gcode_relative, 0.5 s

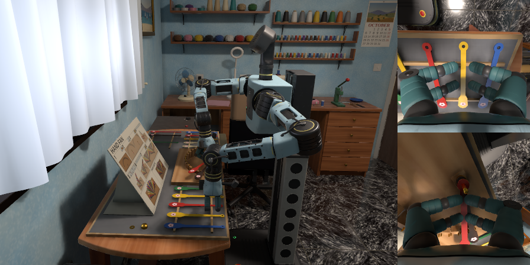R 311 63 57, -13 7 -99, -85 51 14, 1, tips 19 -9 108, 19 9 108, -19 10 108, -19 -9 108. L 297 460 45, 0 0 -100, 0 100 0, 14, tips 19 15 109, 19 -15 109, -19 -15 109, -19 15 109. Base. Camera 320 1376 662, 3 -95 -32, -100 -3 1

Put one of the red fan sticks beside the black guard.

T1 G91 G1 X-0.2 Y0.0 Z-11.0 A0.0 B0.0 C0.0 S0.0
